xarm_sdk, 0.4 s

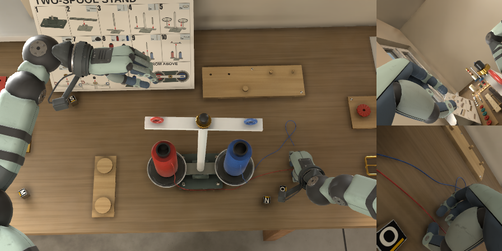R 487 -250 759, 0 0 -100, 100 7 0, 6, tips 15 26 90, 15 52 91, 6 36 62, -8 34 56. L 556 111 1188, -13 -71 -69, -1 70 -72, 6, tips 13 -26 104, 13 -52 105, 5 -37 63, -8 -34 56. Base. Camera 191 34 1935, 35 0 -94, -1 -100 -1
right.set_servo_cartesian([487.2, -249.8, 759.0, -179.8, 0.0, 94.3])
right.set_gripper_position(59)
right.move_thumb(14.5, 26.3, 90.3)
right.move_index(14.9, 52.4, 91.4)
right.move_middle(5.6, 36.5, 61.7)
right.move_ring(-8.3, 33.8, 55.5)
left.set_servo_cartesian([556.2, 111.4, 1187.6, -133.9, -5.6, 175.0])
left.set_gripper_position(61)
left.move_thumb(12.6, -25.9, 104.1)
left.move_index(13.1, -51.8, 105.2)
left.move_middle(5.4, -36.8, 62.6)
left.move_ring(-8.4, -33.9, 55.8)
base.move(0.0, 0.0, 0.0)

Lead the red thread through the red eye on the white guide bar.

right.set_servo_cartesian([487.3, -249.8, 756.1, -179.8, 0.0, 94.3])
right.move_thumb(14.5, 26.1, 90.2)
right.move_index(15.0, 52.1, 91.7)
right.move_middle(5.6, 36.5, 61.8)
right.move_ring(-8.3, 33.5, 55.8)
left.set_servo_cartesian([556.1, 111.4, 1187.6, -133.9, -5.6, 175.0])
left.set_gripper_position(63)
left.move_thumb(12.6, -25.7, 104.1)
left.move_index(13.0, -52.2, 105.3)
left.move_middle(5.3, -36.8, 62.8)
base.move(0.1, 0.0, 0.0)
